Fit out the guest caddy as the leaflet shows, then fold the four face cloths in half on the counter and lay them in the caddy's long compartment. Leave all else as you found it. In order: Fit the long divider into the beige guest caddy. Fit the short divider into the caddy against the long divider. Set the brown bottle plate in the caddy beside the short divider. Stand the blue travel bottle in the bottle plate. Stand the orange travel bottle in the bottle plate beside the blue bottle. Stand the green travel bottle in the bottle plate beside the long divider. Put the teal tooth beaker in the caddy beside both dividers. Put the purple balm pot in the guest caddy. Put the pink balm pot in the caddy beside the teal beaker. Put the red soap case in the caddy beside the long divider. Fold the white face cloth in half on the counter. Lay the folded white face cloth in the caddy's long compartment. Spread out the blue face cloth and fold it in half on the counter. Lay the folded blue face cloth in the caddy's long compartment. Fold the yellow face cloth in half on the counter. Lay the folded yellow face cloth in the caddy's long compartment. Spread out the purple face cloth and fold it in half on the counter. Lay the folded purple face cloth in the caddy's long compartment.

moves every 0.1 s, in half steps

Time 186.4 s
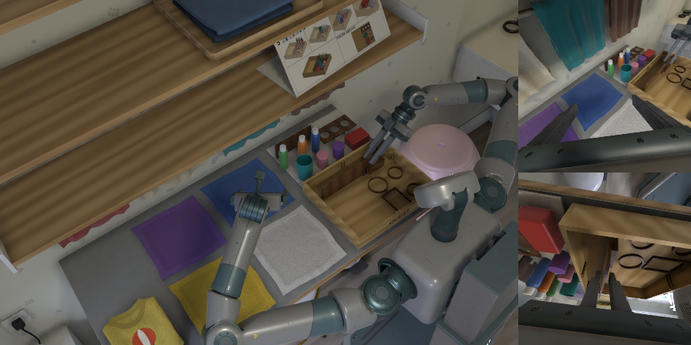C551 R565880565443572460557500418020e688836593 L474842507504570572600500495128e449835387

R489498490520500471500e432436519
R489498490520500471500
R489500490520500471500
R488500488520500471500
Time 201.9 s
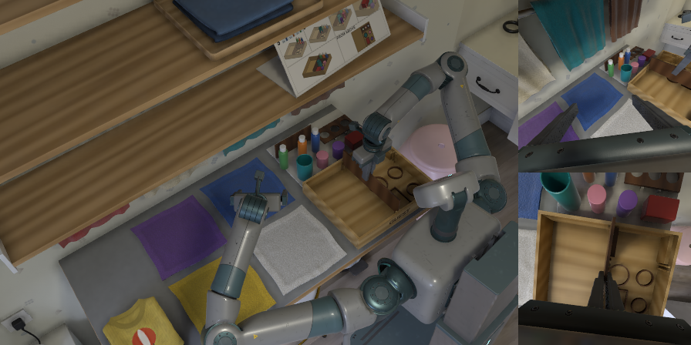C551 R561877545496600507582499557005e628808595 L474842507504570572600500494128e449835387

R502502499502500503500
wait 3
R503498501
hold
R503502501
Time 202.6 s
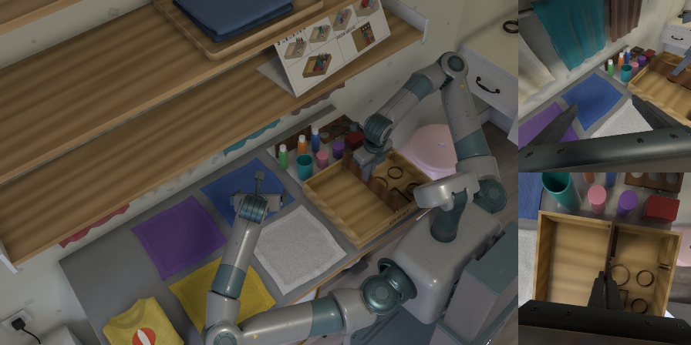C551 R561878545495600507582500557005e629808595 L474842506504569572600500494128e449835387

R503506501
R503510501
R503510501
R503508501
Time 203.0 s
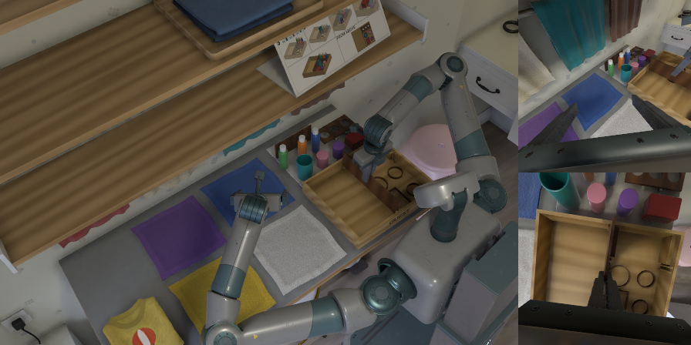C551 R561879545495600507582500557005e628809596 L474842506504570572600500494128e449835387

R503508501
R503508501
R502510499
R502510499
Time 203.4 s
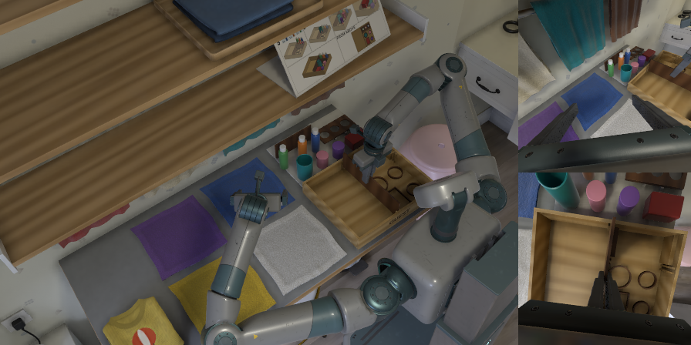C551 R561881545495600507582500557005e628810596 L474842506504570572600500494128e449835387

R502510499
R503508501
R503508501e497502499
R503510501e497502499
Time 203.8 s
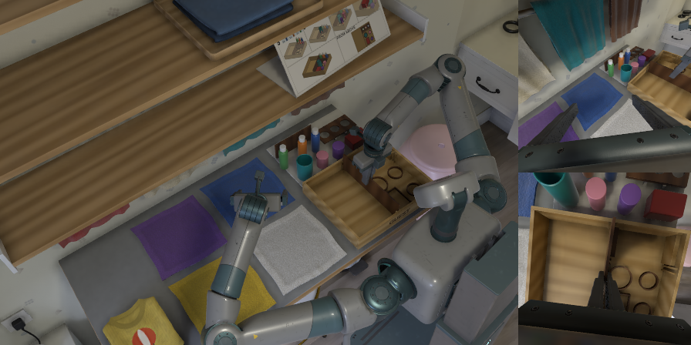C551 R561883545495600507582500557005e628811596 L474842506504569572600500494128e449835387

R503510501
R502510499
R503510501
R503510501
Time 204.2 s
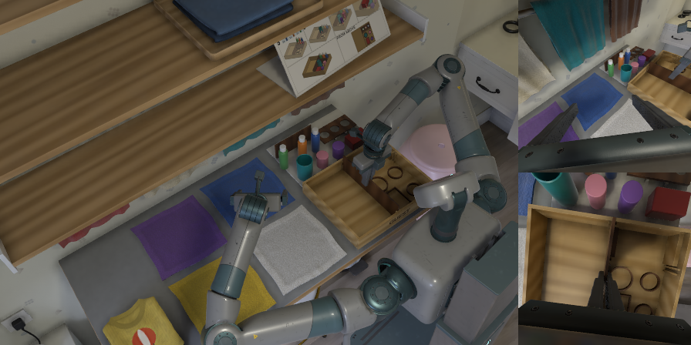C551 R561885545495600507582500557005e627811596 L474842506504569572600500494128e449835387

R503510501
R503498501
hold
hold
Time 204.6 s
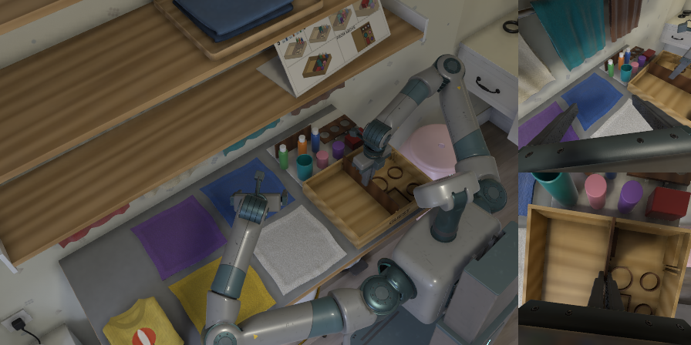C551 R561885545495600507582500557005e627811596 L474842506504570572600500494128e449835387

hold
hold
hold
R502498499500500500513
hold
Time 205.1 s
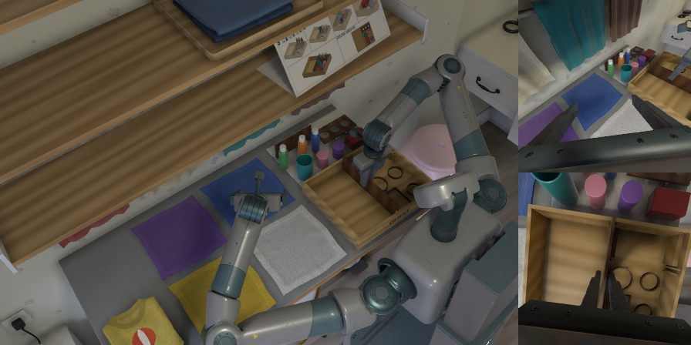C551 R561885545495600507582500557018e627811596 L474842506504570572600500494128e449835387

hold
R504494500
R504484500
R504466500
R502450499
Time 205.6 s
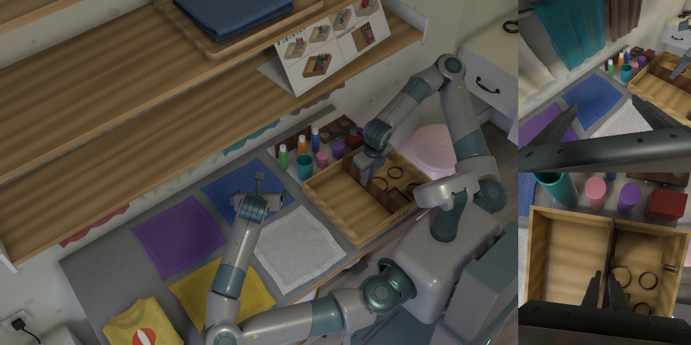C551 R561882545495600507582500557018e628810596 L474842506504570572600500494128e450835387

R498442501501502502500
R493438507503508505500
R483448515506516510500e514468489
R475460525507524515500
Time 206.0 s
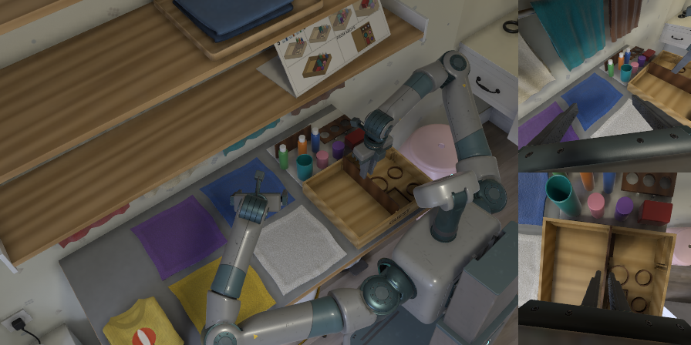C551 R560874545494599508583501555018e630805594 L474842506504569572600500494128e449835387

R469472530509528518500
R467476534508530521500
R465478535509532523500
R465478535510532524500
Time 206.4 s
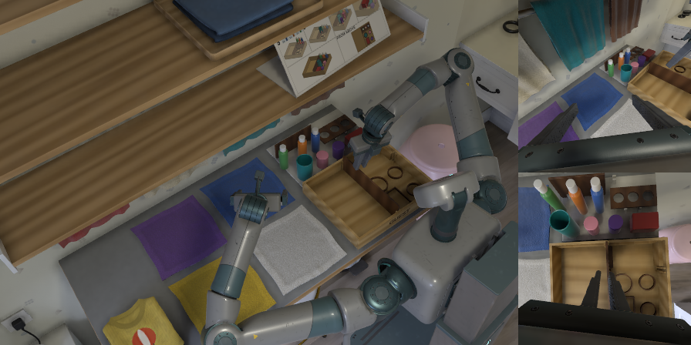C551 R554868551484597516592509539018e632802593 L474842506504570572600500494128e449835387

R465476535512534523500
R465476535511532521500e498480489
R465476535511532521500
R467478534509532523500
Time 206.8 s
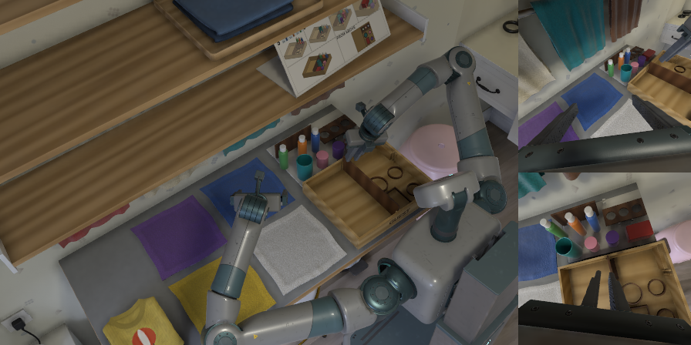C551 R548865557476594524596518523018e632799591 L474842506504570572600500494128e450835387

R467476534509532523500
R468476536509532523500
R468476536509534523500
R468476536511534521500
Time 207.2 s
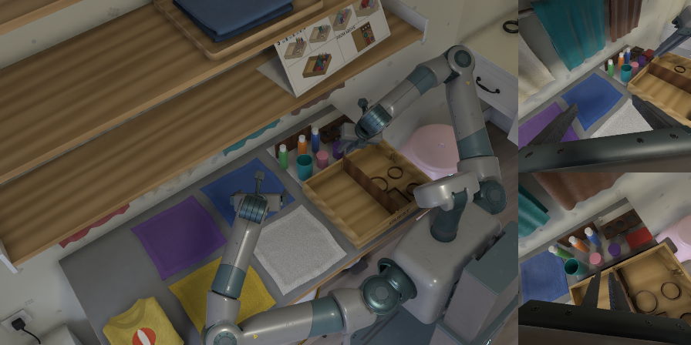C551 R542861563470589534595530506018e630797590 L474842506504570572600500494128e449835387

R468476536511532521500
R468476536511532521500
R464480536507532524500
R456488536501530525500e475502497
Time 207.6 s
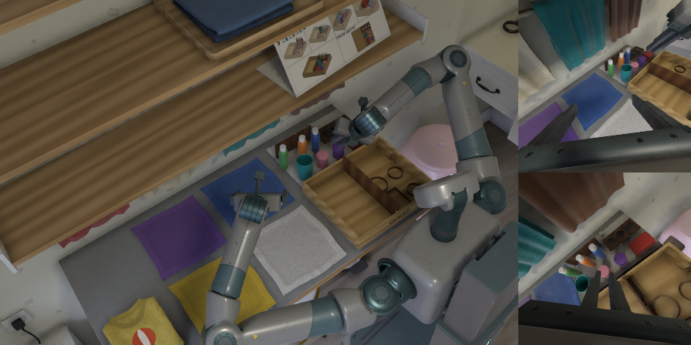C551 R535857570467582547589543487018e626795588 L474842506504570572600500494128e449835387

R451494539498530527500e475510501
R447498540496528528500e474514504
R446500538496528528500
R446500538494528529500
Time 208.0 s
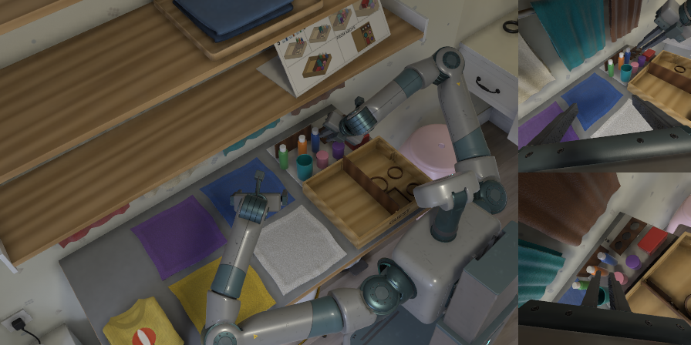C551 R526857577463577552578556472018e622797589 L474842506504569572600500494128e450834387

R447500540494528529500
R447500540494528529500
R445498541496528528500
R445498541496528528500
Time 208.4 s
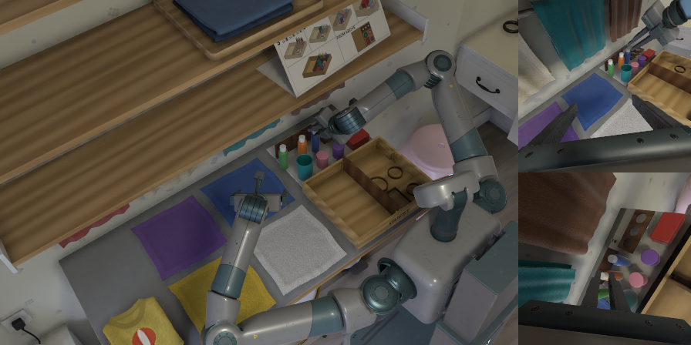C551 R516857584460573556561567457018e616801590 L474842506504570572600500495128e450834387

R447500540496528528500
R449500539494528529500e464522499
R453510538490524518500
R460522538482514504500
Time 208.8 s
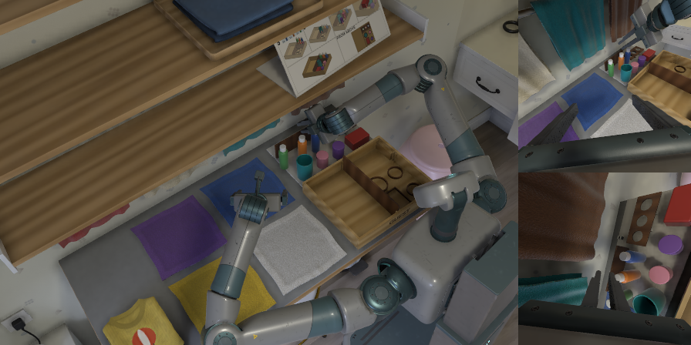C551 R507858590459569560543573446018e610804589 L474842506504570572600500495128e449835387

R466536537475506490500
R473544536470502481500
R477548528468500478500
R485548518468500478500
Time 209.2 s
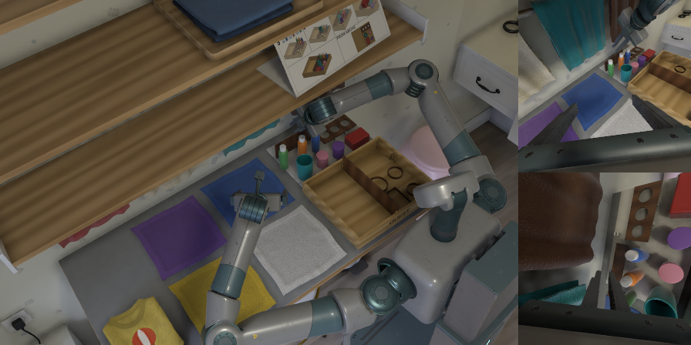C551 R501865597467581548547558433018e604810590 L474842507504570572600500495128e449834387

R495546510469500479500
R499540506472500482500
R502532503477500486500
R501524502482500490500
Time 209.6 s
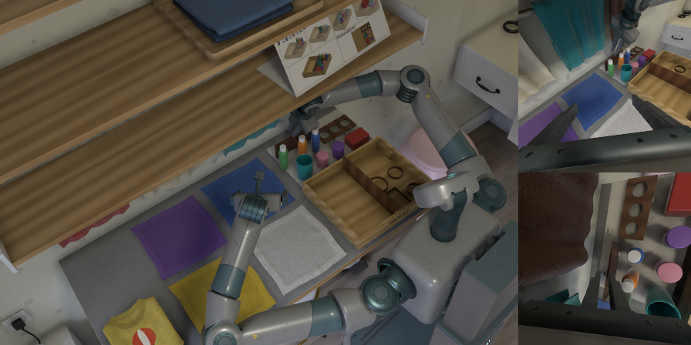C551 R500872598477591535552542425018e599815590 L474842506504570572600500495128e450834387

R503514501489500493500
hold
R502500499
hold
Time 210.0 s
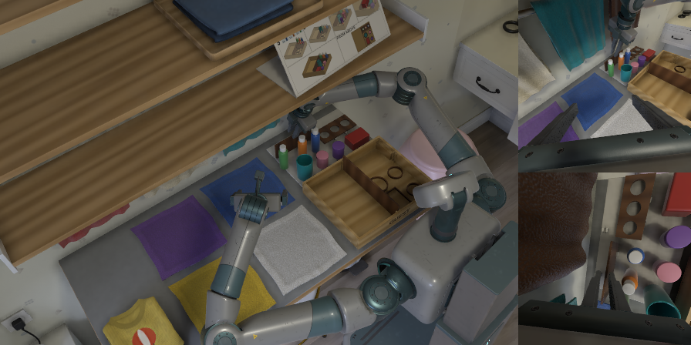C551 R500874598481594528554534423018e597816589 L474842506504569572600500494128e450834387

hold
R503498501
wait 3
R504498502
hold
hold
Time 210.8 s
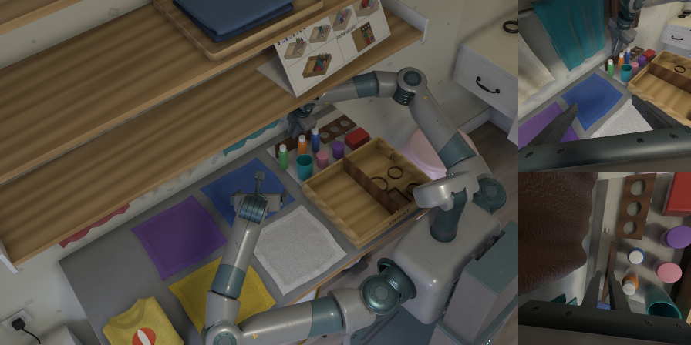C551 R500874599481594529554535423018e597816589 L474842506504569572600500494128e450834387

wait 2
R503500498
R503502498
R503506501497500499500
R501508502
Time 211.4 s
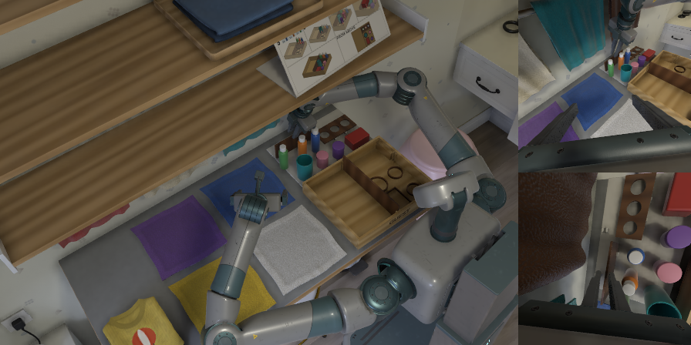C551 R500875598481594529554534423018e597817590 L474842506504569572600500494128e450834387

R501512502496500498500
R502512499496500498500
R503514501496500498500
R503512501496500498500
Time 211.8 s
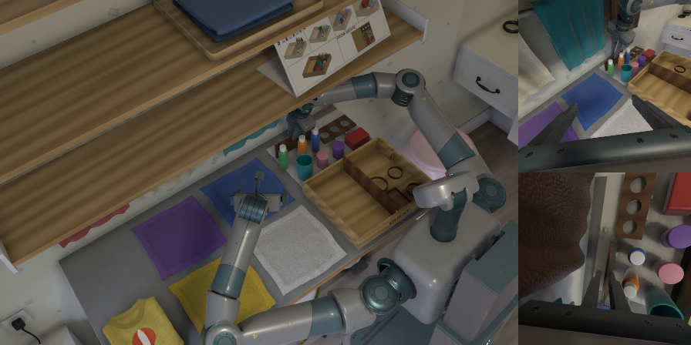C551 R499877599482595526554532422018e596818590 L474842506504569572600500494128e450834387

R503514501496500498500
R503512501496500498500
R503512501
R501512502497500499500
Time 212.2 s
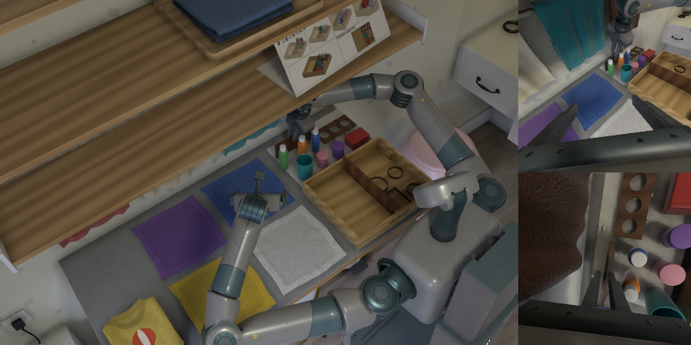C551 R499880599484596524555529421018e595820590 L474842506504570572600500494128e450834387

R501512502
R503512501497500499500
R502510499
R502508499
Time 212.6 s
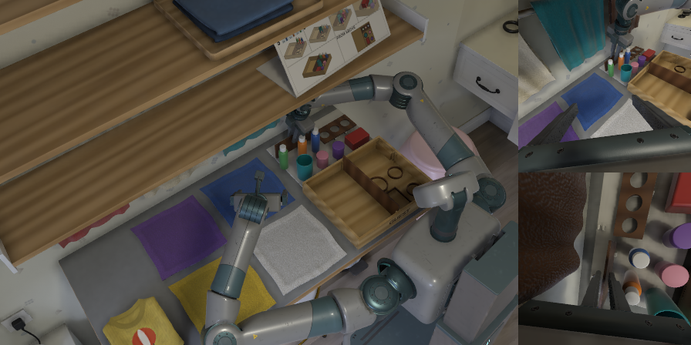C551 R499882599484596523555528421018e595821590 L474842506504569572600500494128e450834387

hold
R504502500
hold
hold
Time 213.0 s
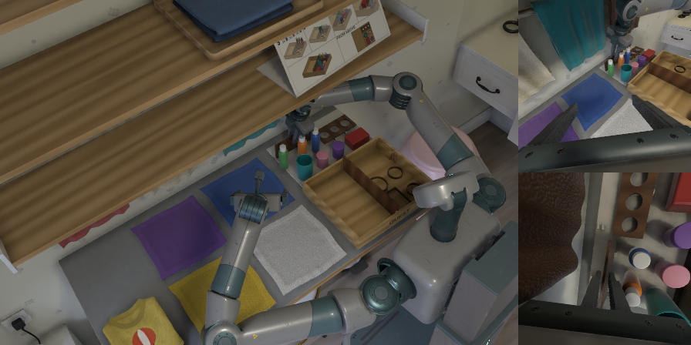C551 R499883599484596523555528421018e595822590 L474842506504569572600500494128e450834387

R503498501
hold
R502498499500500500497
R505496497
R505496497500500500497
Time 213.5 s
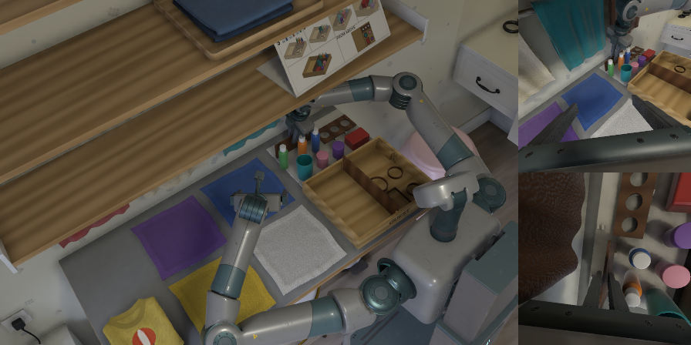C551 R499883599484596523555528421015e595822590 L474842506504569572600500494128e450834387

R505496497
R503498498500500500497
hold
R503498501500500500497
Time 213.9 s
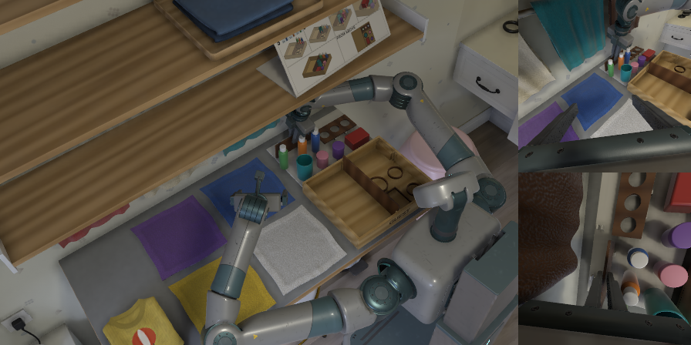C551 R500883599485596523555527421011e595822590 L474842506504569572600500494128e450834387

hold
hold
hold
R501496502
R501492502
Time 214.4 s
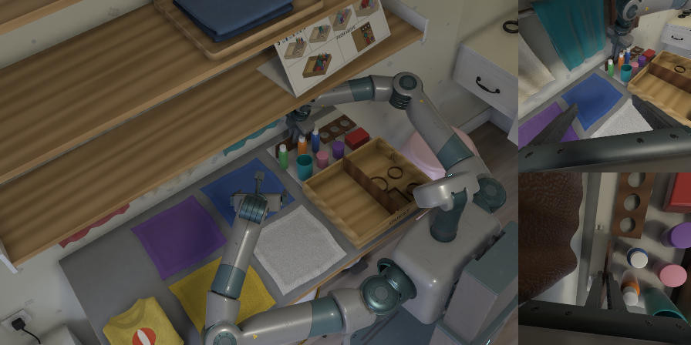C551 R500883598485596522555526421010e595822590 L474842506504569572600500494128e450834387

R501488502
R501484502
R502482499502498503500
R502482499
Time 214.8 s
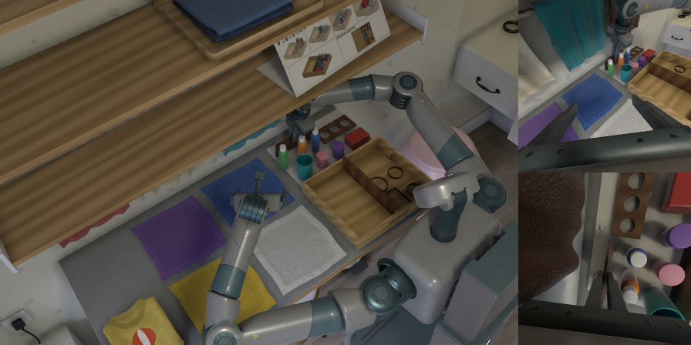C551 R500881598485596522555526421010e595821590 L474842506504569572600500494128e449834387

R503482498
R503482498504500502500
R503482498505500504500
R505482497
